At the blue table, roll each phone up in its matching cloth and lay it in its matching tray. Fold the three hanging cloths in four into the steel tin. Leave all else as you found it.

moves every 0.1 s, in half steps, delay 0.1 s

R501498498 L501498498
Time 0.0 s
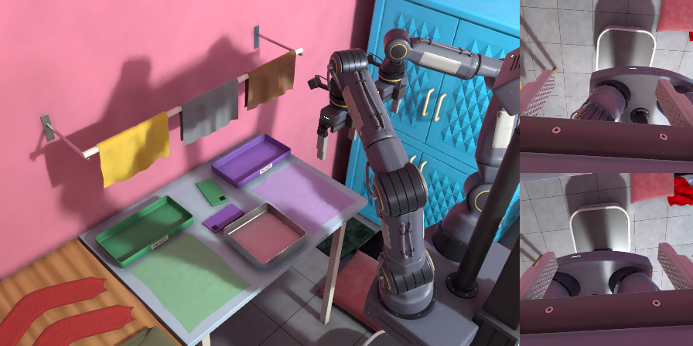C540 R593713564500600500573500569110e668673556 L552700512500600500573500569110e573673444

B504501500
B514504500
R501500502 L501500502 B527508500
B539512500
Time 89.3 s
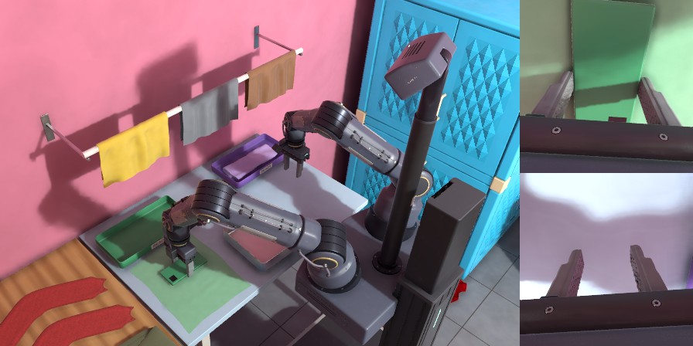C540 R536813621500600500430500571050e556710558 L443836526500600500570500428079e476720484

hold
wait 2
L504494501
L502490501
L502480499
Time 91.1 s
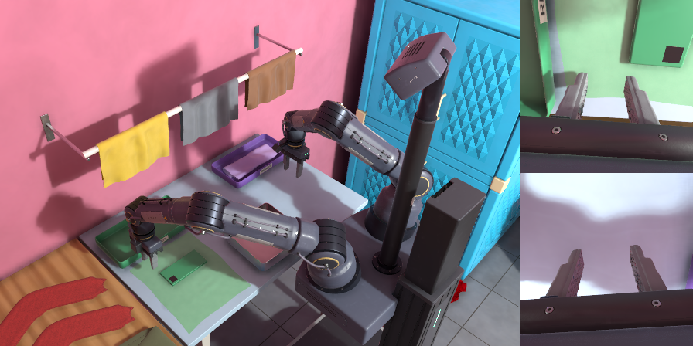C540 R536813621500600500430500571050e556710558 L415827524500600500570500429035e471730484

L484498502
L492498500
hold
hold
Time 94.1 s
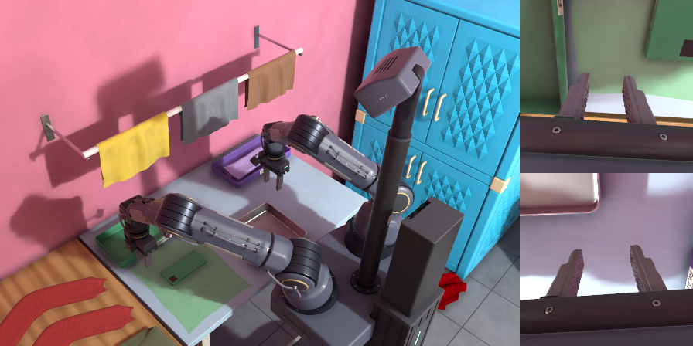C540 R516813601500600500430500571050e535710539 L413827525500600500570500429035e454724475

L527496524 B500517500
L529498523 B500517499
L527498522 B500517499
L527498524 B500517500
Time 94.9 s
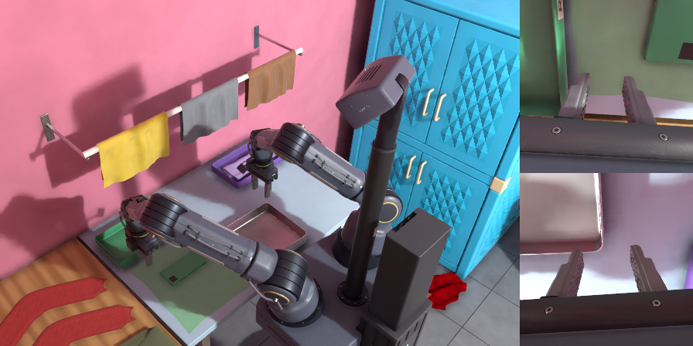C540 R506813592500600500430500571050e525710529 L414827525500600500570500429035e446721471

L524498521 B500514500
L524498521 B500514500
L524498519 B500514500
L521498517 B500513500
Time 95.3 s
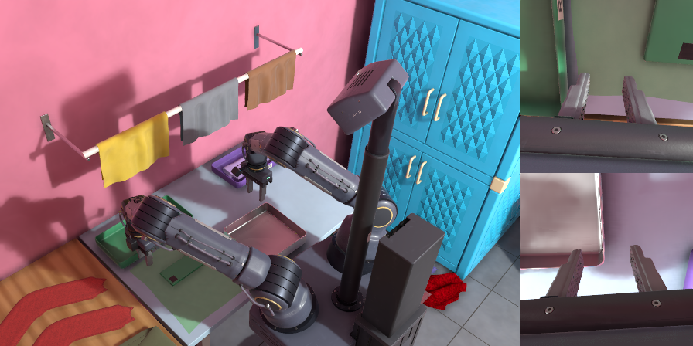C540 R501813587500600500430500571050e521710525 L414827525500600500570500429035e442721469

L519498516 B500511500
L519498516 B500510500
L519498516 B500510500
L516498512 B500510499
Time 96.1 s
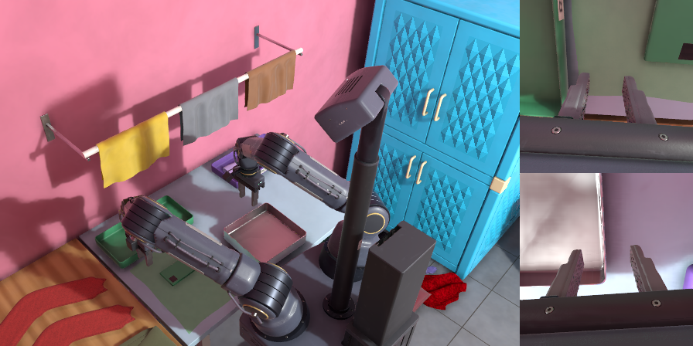C540 R496813582500600500430500571050e515710519 L414827526500600500570500429035e437720468

L507498504 B500504500
L507498504 B500503500
hold
B500501500
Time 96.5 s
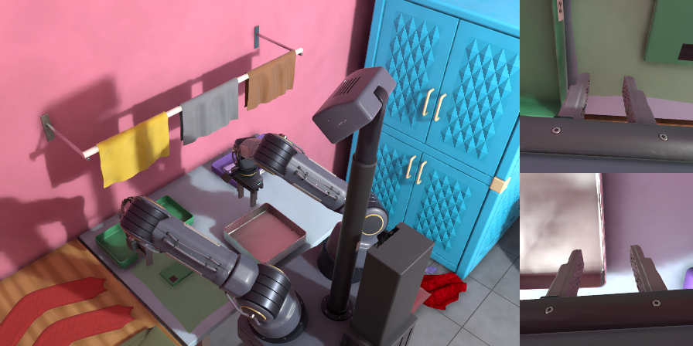C540 R494813581500600500430500571050e514710518 L414827526500600500570500429035e437720467

hold
hold
R493500496
R479502489500500500497
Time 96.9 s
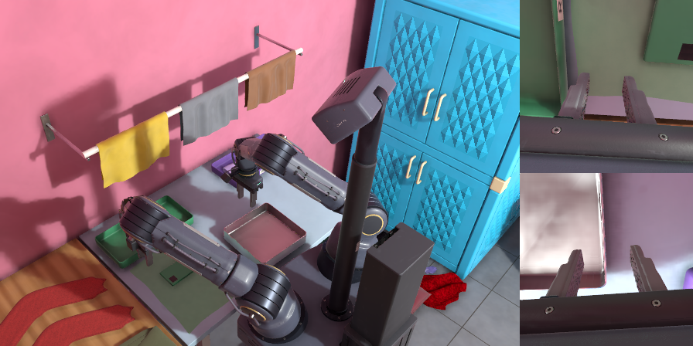C540 R494813581500600500430500571050e513711518 L414827526500600500570500429035e437720467

R457506478 L499498498
R438510471 L497500497
R425514466 L497500497
R420514463501500502492 L497502497
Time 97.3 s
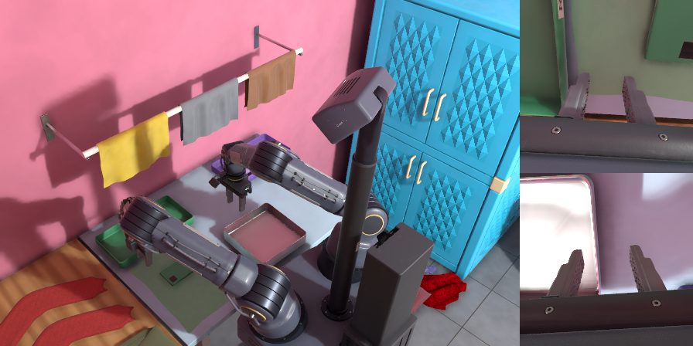C540 R481815575501600500430500571047e510716514 L413827525500600500570500429035e436721467

R420518463 L497502497
R429518467 L497502497
R434520470 L495502497
R441520474501500502496 L495504497
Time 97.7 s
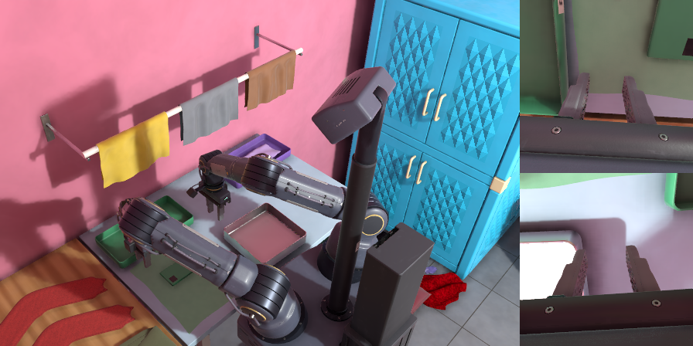C540 R464819568500600500430500571041e505725510 L412828525500600500570500429035e436721467

R448522476 L495504497
R456524481 L495506497
R458526482 L495508497
R460526484 L495510497
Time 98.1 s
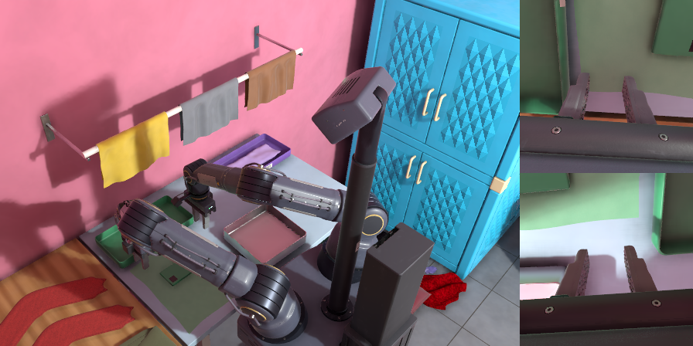C540 R453825563500600500430500571037e502732510 L410830524500600500570500429035e435723467

R467526484 L494510500
R470530487 L494512500
R477528492 L494512500
R484524494 L496512499
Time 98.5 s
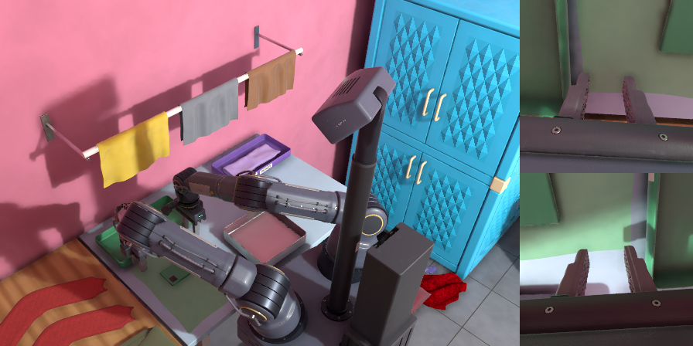C540 R447831560500600500430500571037e499740511 L408833524500600500570500429035e434725468

R491516496 L498508499
R498510499 L498504499
R500502500
hold
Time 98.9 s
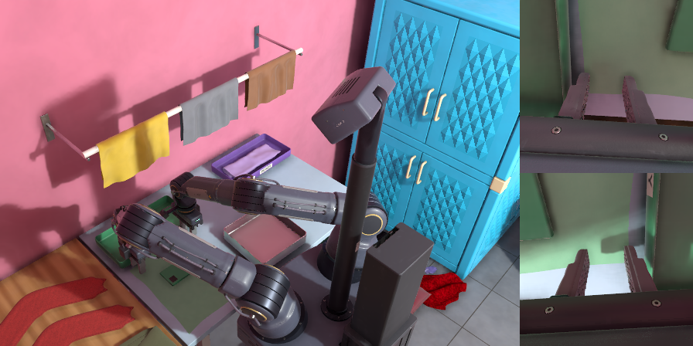C540 R445834560500600500430499571037e498742512 L407834524500600500570500429035e433726468

R502498499
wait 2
R501502502 L502500501
R499504502 L501504502
R497508503 L498508501
R497510503498500499500 L498510501
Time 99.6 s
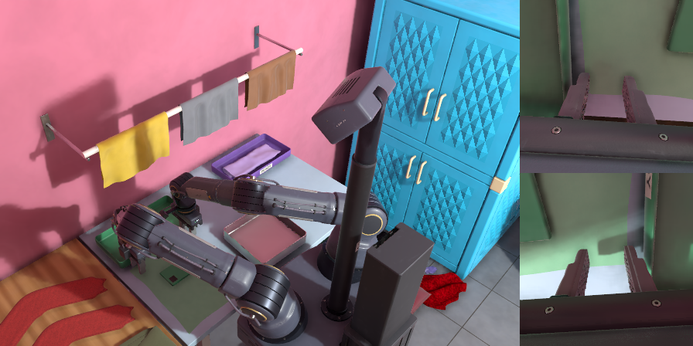C540 R444835560500600500430499571037e498743513 L407835524500600500570500429035e433727468

R497510503 L498508501
R499506504500500500500 L500506500
R501502502 L500502500
hold
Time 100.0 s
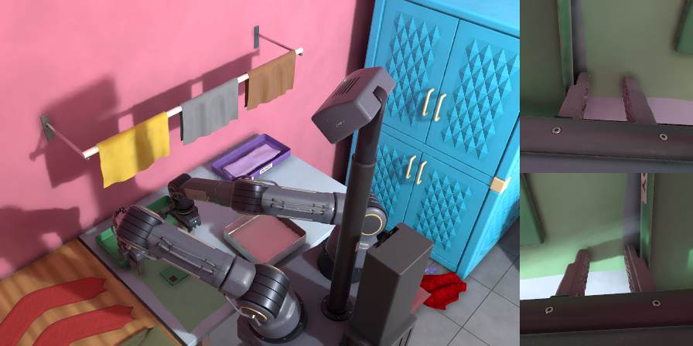C540 R443837561500600500430500571037e498746515 L406837524500600500570500429035e433729469

hold
hold
R502500499
R502504499 L502502499
R502506499 L502506499
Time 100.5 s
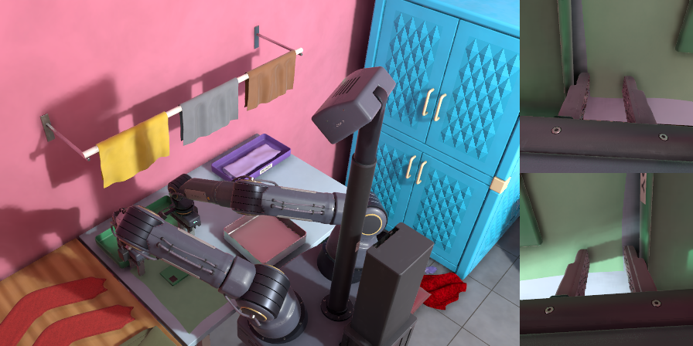C540 R443837561500600500430500571038e498746515 L406837524500600500570500429035e433729469

R504508499 L504508499
R504508499500500500497
R502508499500500500496
L502508499500500500497
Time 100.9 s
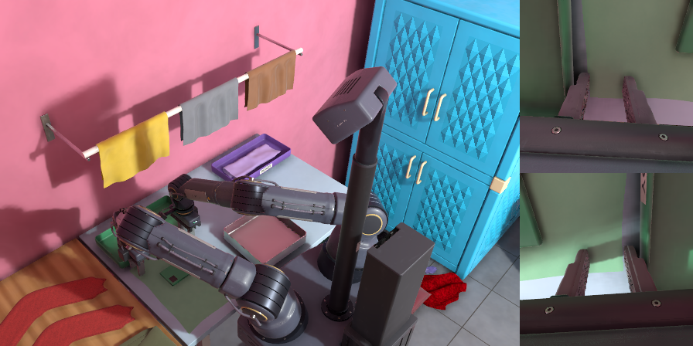C540 R443837561500600500430501571038e497746515 L406837524500600500570500429035e432729469

hold
L504506499
hold
R504506501501500502497 L504506499500500500497
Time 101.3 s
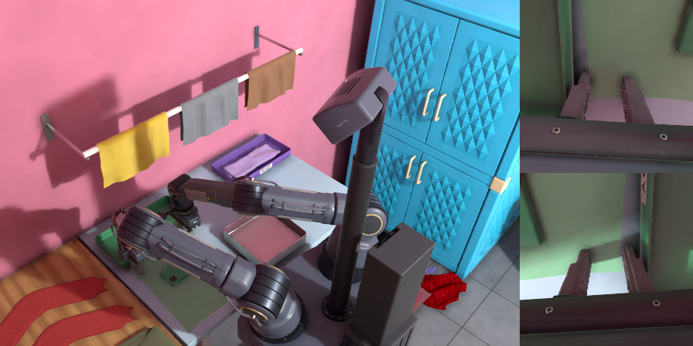C540 R443837561501600499430501571034e497746515 L406837524500600500570500429032e432729469

R504506499
R506506498500500500497 L505506497500500500497
hold
R506506498502500499497 L507506494500500500497
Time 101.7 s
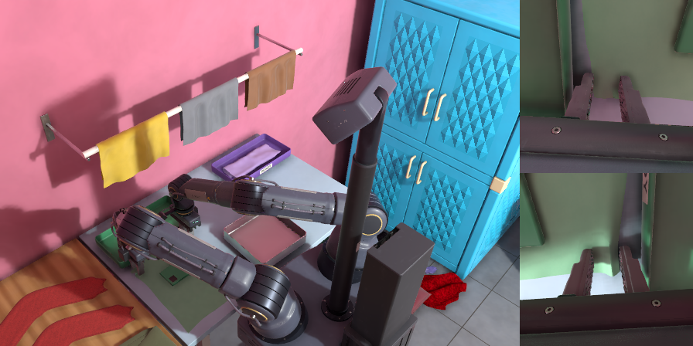C540 R443837560500600499430501571028e498746515 L406837524500600500570500429027e433729469

R507506496
R507506496501500502497 L507506494500500500497
R507508496
R507508496500500500497 L507506494500500500497
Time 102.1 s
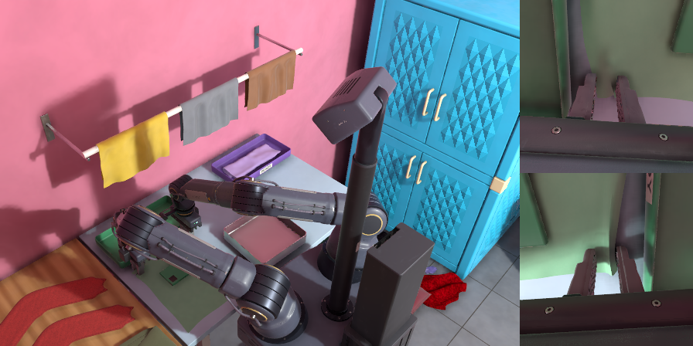C540 R444837560500600500430500571021e498745514 L407837524500600500570500429021e433728468

hold
R506506498500500500497 L505506495498500501497
R507506496 L507506494
R507508496500500500497 L507506494500500500497
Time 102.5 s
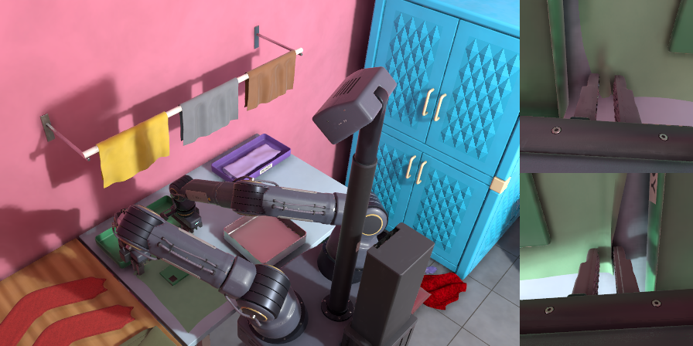C540 R444837559500600500430500571015e498745513 L408837523500600500570500429015e433728468

L507506494
R507506496500500500497 L505506495499500498497
L507506494
R507508496500500500495 L507506494500500500495
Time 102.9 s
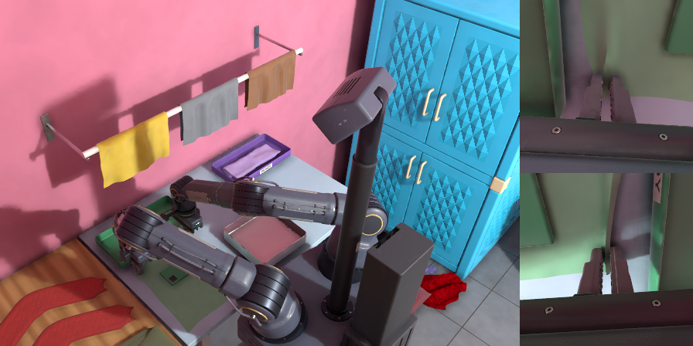C540 R445837559500600500430500571008e498744512 L408837522500600500570500429008e433728468

L507508494
R509508496 L507508494
R511508493 L508506492
L508506492
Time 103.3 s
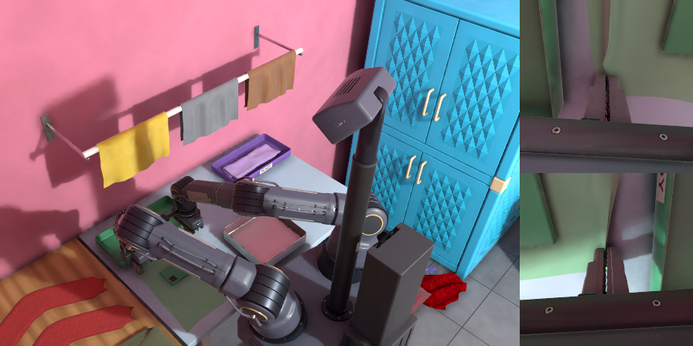C540 R446837558500600500430500571002e498744511 L409837522500600501570501429001e433727467

R507508496
hold
hold
R508504498 L505504495
R507498496 L507500494498500501500
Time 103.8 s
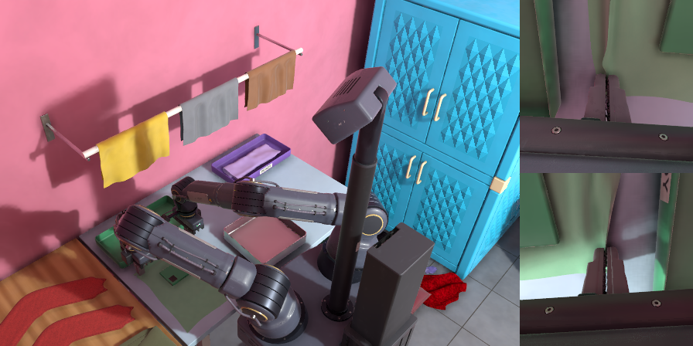C540 R446837558500600500430500571002e498743511 L409837521500600501570501429001e433727467

R511488493502502501500 L510490491501500502500
R512478491505502503500 L511480489501500504500
R515472488505500505500 L513474488503500505500
R517472485508500506500 L515476488506500507500
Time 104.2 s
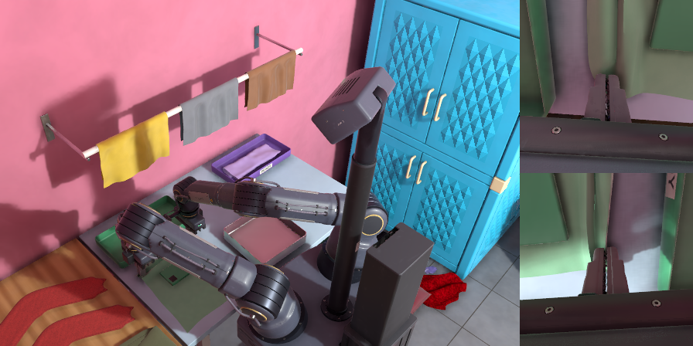C540 R448834556498600502430497572002e500739506 L411834519498600502570503429001e435722465

R518476483511500510500 L517478485508500508500
R520480480511500511500 L518482483511500511500
R522484480514500513500 L520486480514500513500
R522486480516500514500 L522488480516500514500
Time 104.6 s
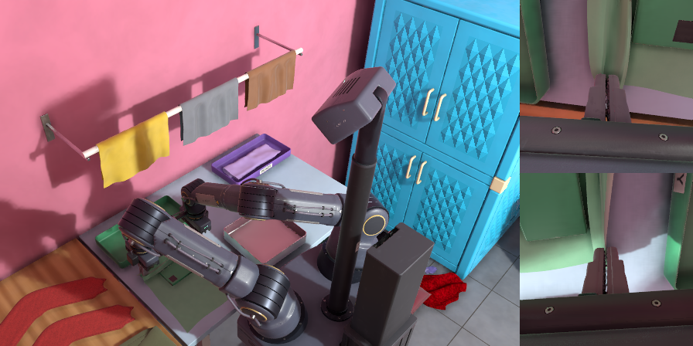C540 R452829552490599511431485571002e504732495 L414830516490599510569514429001e439714460

R522492480516500514500 L520492482517500516500
R520498480516500514500 L519496485515500517500
R518502483516500514500 L515500486514500515500
R517504485514500515500 L515502486514500513500e539472546
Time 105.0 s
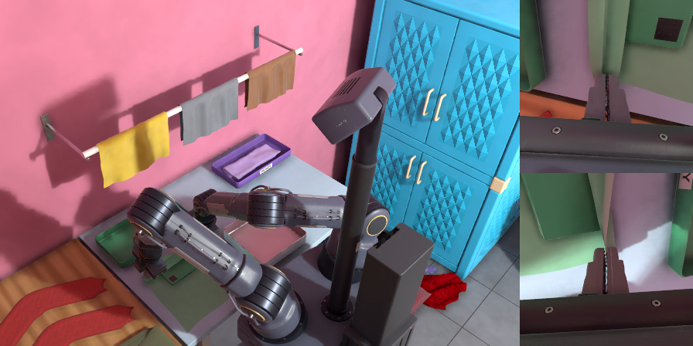C540 R456829547479595523434469568002e510729484 L418830512478595522567531432001e446706463

R513504488511500511500 L519506485508500508500e515490517
R510504491508500508500 L514504490508500506500e482510470
R508502492508500506500 L504502493508500508500e467520447
R509504494508500506500 L505500497508500508500
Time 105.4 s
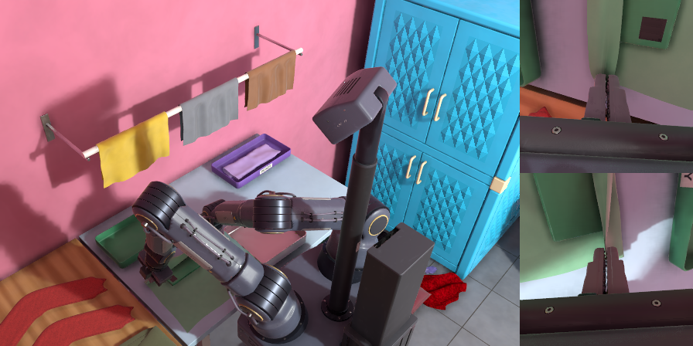C540 R458830545472591530436459565002e513728480 L420831510473592528564539434001e445706460

R511506493508500508500 L507502496509500510500
R514510490511500511500 L512508491512500513500
R513514486514498513500e506478509 L511512487514500513500
R513516486514498513500 L511512489516500512500
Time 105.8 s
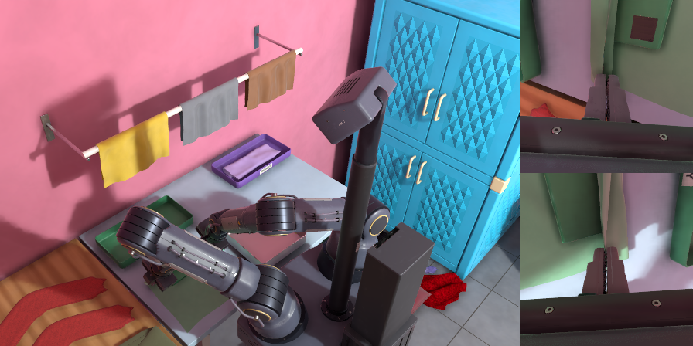C540 R460832543465586537439449561002e514725479 L422833508466587535561549438001e437715447

R513512493509500510500 L509508496513500511500
R511508495505502505500 L507504496508500508500
R506502498503500503500 L506502498
R505500497502500501500
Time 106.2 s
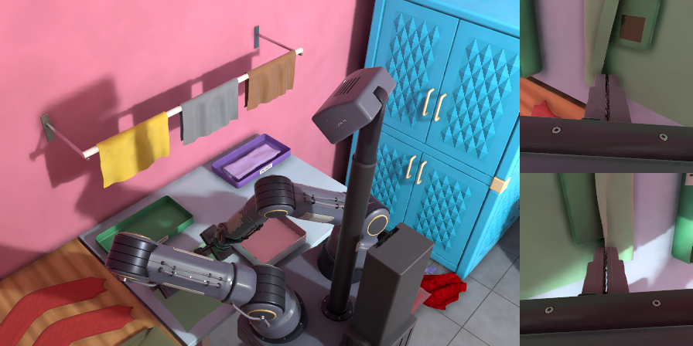C540 R461834541461582541442443558002e513718490 L423834507461582541558557442001e433722440

hold
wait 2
R502500501
hold
R503500503
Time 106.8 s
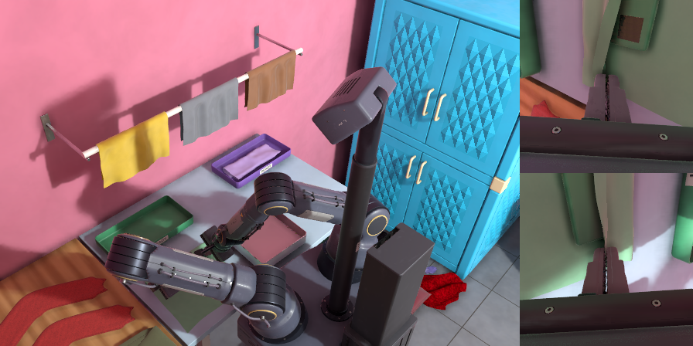C540 R461834541461582542442443559002e513719489 L423834507461583541558556441001e433722440

hold
hold
hold
hold
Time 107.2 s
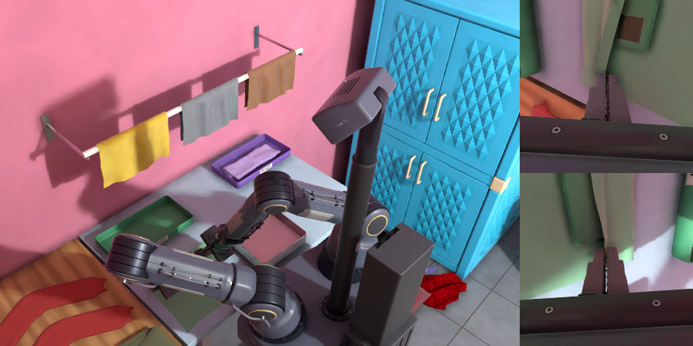C540 R461834542461582542442443559002e513718490 L423834507461583541558556441001e433722440

L502498499
R504500499501500502506 L502498499501500502506
R504498499
R504496499501498502510 L502498499502500499510
R505498495 L504496499
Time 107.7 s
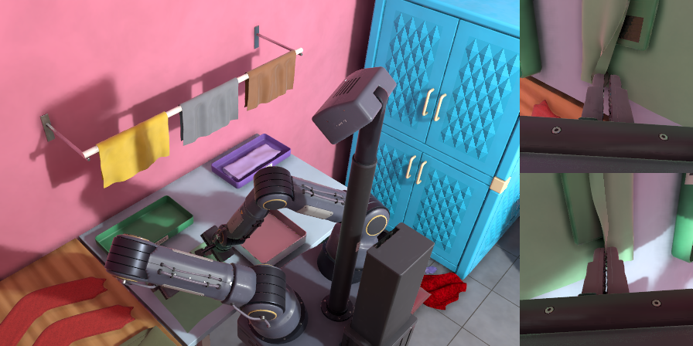C540 R461834542460582542442442558003e513716494 L423834507461582541558557442011e433722439

R510498491 L509496494501500502500
R517498485 L517496485
R522496480498500501500e508492492 L523496477500500500500e501506473
R525496477498500499500e512492482 L526496474498500499500e502506468
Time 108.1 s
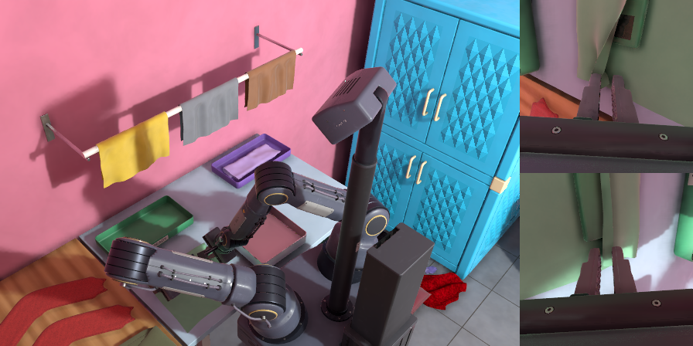C540 R464834539460582541442443558012e514715494 L426834504460582541558557442011e433722436

R525496477497500497500 L524496475497500497500e505498480
R522498480497500497500 L523496479497500497500
R515498488498500499500 L517498487
hold
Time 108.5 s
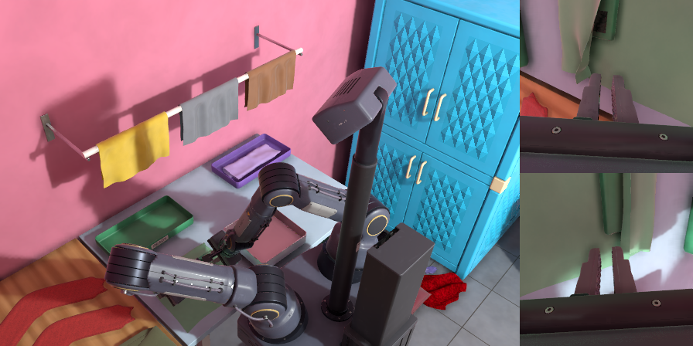C540 R468833534462583540441445559012e516713492 L430833499462584540559555441011e434722433

R504500499 L502498499
hold
hold
R502498501
hold
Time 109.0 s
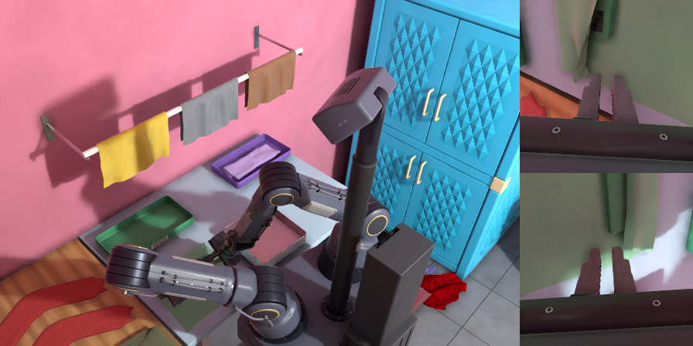C540 R468833534462584539441445559012e516713492 L430833499462584540559555441011e434722433

R502496499
hold
R502498499
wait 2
R506498498497500497500 L505496497497500497500
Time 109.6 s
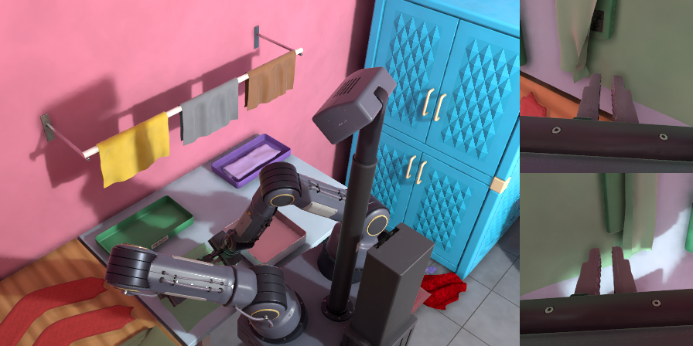C540 R468833534462584540441445559012e517713491 L430833499462584540559555441011e434722433

R511496493495500495504e515518438 L511492493495500495504
R515490486492500492500e528542389 L517488487492500492500
R522486480489500489508e533544392 L523488477487500489508
R523484471484500488500 L530488471484500486500
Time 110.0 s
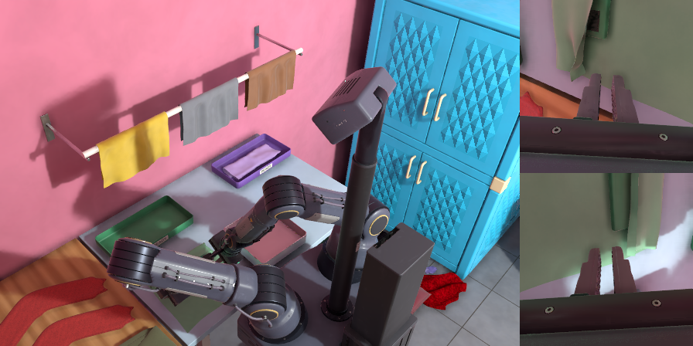C540 R470832532466587535439451562012e522719473 L433832497466587535561549438011e438714436

R532488471483500484512 L535488470483500484512
R537492467483500482500 L537490467481500482500
R538494465482500480504 L538494463481500482504
R538498463483500482500 L540498463481500482500
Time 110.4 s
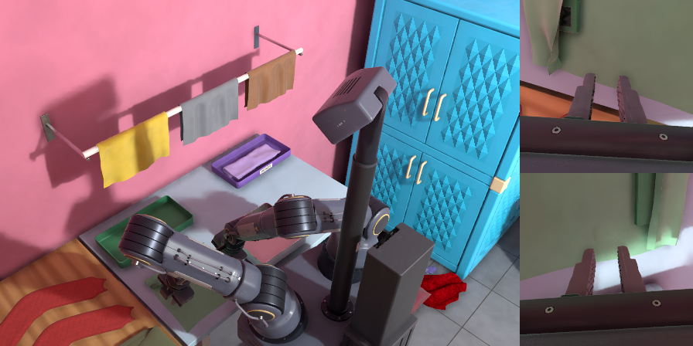C540 R477830525478595524434467567028e526719468 L440830490477595523566533433028e447703443

R539502461481500482504 L543502460481500482504
R541508460481500482500 L545506459481500482500
R543510458481500482503 L545510457481500482503
R541512458483500484500 L545512459483500484500
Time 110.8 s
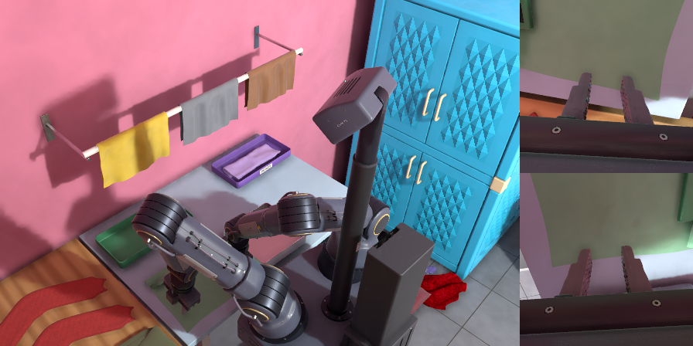C540 R485831516491599510430486570035e527716469 L449830481490599510569514429035e451699450

R536512464486500487500 L540512464486500487500
R526510474489500490500 L530510473489500490500
R518506483492500494500 L520506482492500494500
hold
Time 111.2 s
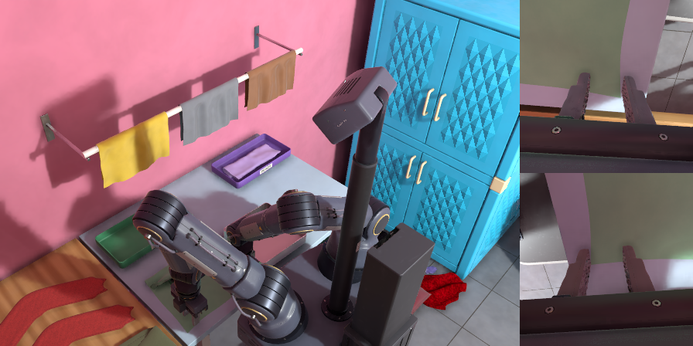C540 R492833509500600501430499571035e527716470 L456833474499600501570501429034e450700450

hold
L502500499
hold
hold
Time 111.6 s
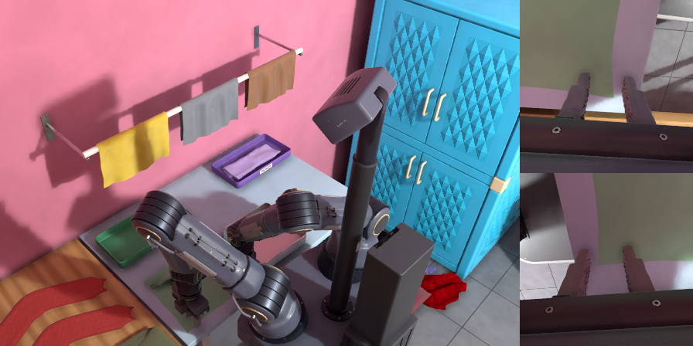C540 R492833509501600500430501571035e527716470 L456833474500600500570500429034e449700451

R502502499 L500502500
R502508499 L498506501
R500512500 L496512499
R500514500 L496514499
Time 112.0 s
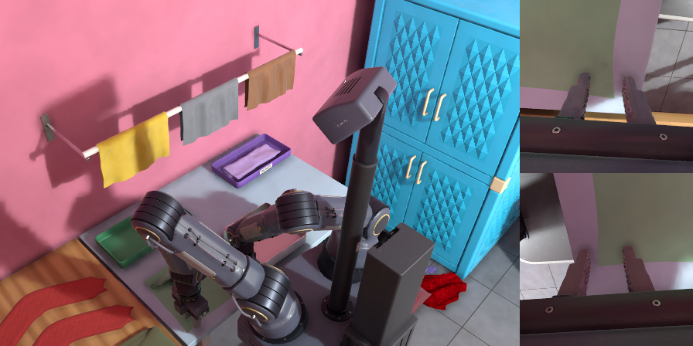C540 R492835509501600500430500571035e526717471 L456834474500600500570500429034e448702452

R500512500 L498512499
R500508500 L498508499
R502504499
hold
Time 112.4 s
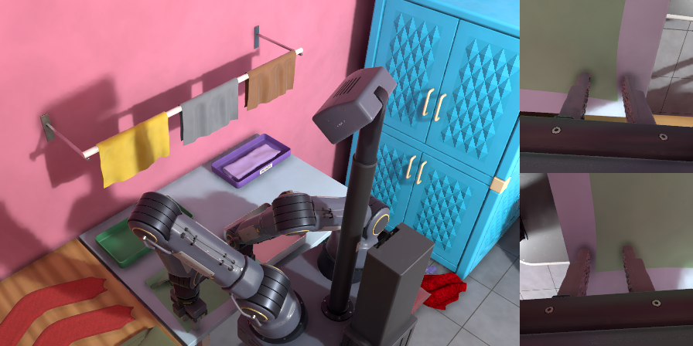C540 R492837509501600500430501571035e524718471 L454837474500600500570500429034e446704453

hold
hold
R500500500 L502500501
R500502500 L502502501
R502506501 L502504499
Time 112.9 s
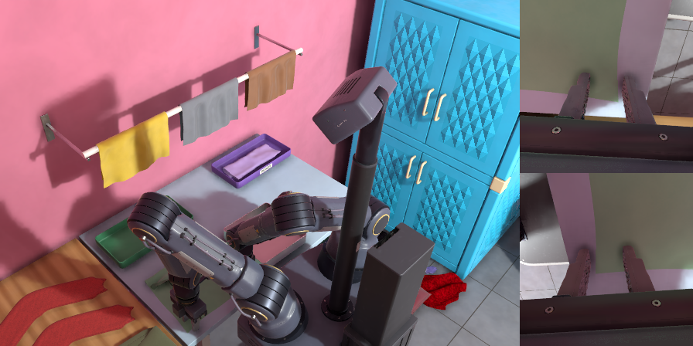C540 R492837509500600500430500571035e524718471 L454837474500600500570500429034e446704453

L502504499
R502506499
hold
R504506501500500500497 L502504499499500498497
